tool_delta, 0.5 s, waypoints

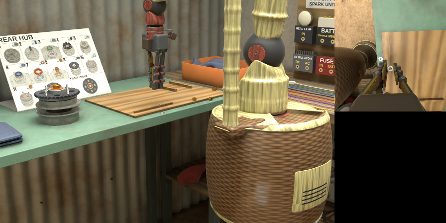R -49 364 1657, -2 100 -1, -66 0 75, 18. Base. Camera 1306, 0 27 96, 100 1 0

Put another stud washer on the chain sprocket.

R605535433501510501498 B500500500
